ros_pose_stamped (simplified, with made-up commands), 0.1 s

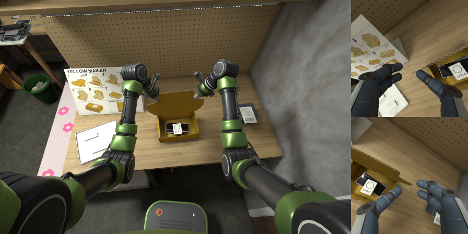R 671 -87 284, 49 5 -87, 63 -71 31, 30, tips 0 -24 145, 12 22 146, -12 23 146. L 645 177 272, 43 19 -88, -35 -87 -36, 27, tips 0 22 144, 12 -22 146, -12 -22 146. Base. Camera 104 5 974, 51 4 -86, 7 -100 0
right_pose: {position: {x: 0.6708, y: -0.0872, z: 0.2841}, orientation: {x: 0.893, y: 0.372, z: 0.242, w: 0.072}}
right_gripper: {position: 0.0295}
right_thumb: {thumb_x: 0.0000, thumb_y: -0.0240, thumb_z: 0.1452}
right_index: {index_x: 0.0115, index_y: 0.0225, index_z: 0.1463}
right_middle: {middle_x: -0.0115, middle_y: 0.0227, middle_z: 0.1462}
left_pose: {position: {x: 0.6448, y: 0.1775, z: 0.2718}, orientation: {x: -0.946, y: 0.215, z: -0.197, w: 0.145}}
left_gripper: {position: 0.0269}
left_thumb: {thumb_x: 0.0000, thumb_y: 0.0221, thumb_z: 0.1439}
left_index: {index_x: 0.0115, index_y: -0.0220, index_z: 0.1457}
left_middle: {middle_x: -0.0115, middle_y: -0.0218, middle_z: 0.1459}
base: {forward: 0.0000, left: 0.0000, turn_left: 0.000}

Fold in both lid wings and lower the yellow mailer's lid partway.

right_pose: {position: {x: 0.6986, y: -0.0767, z: 0.2573}, orientation: {x: 0.875, y: 0.426, z: 0.208, w: 0.096}}
right_gripper: {position: 0.0296}
right_index: {index_x: 0.0115, index_y: 0.0226, index_z: 0.1462}
right_middle: {middle_x: -0.0115, middle_y: 0.0228, middle_z: 0.1462}
left_pose: {position: {x: 0.6489, y: 0.1715, z: 0.2482}, orientation: {x: -0.940, y: 0.260, z: -0.177, w: 0.130}}
left_gripper: {position: 0.0282}
left_thumb: {thumb_x: 0.0000, thumb_y: 0.0237, thumb_z: 0.1456}
left_index: {index_x: 0.0115, index_y: -0.0230, index_z: 0.1466}
left_middle: {middle_x: -0.0115, middle_y: -0.0228, middle_z: 0.1467}
